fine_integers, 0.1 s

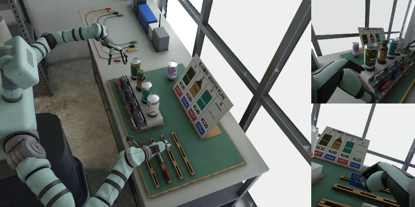R 632 -273 75, 44 44 -78, 90 -24 37, 0, tips 17 52 95, 18 62 107, 3 60 105. L 579 272 115, -18 -68 -71, -97 26 0, 74, tips 13 5 105, 18 -80 107, 4 -84 106. Base. Camera 357 -796 1089, 25 58 -78, 93 -35 4
63181,-27264,7542,-22098,-19118,-10189,0,1694,5174,9547,1793,6249,10722,342,5984,10524,57890,27227,11522,14930,-19404,6212,7427,1294,505,10468,1761,-7988,10690,351,-8375,10553,0,0,0

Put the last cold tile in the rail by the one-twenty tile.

60835,-22823,8090,-22178,-19719,-10304,0,1724,5651,9233,1787,5974,10698,342,5684,10424,57894,27243,11499,14935,-19405,6214,7467,1300,518,10466,1791,-8394,10566,356,-8396,10551,-9,1,-2
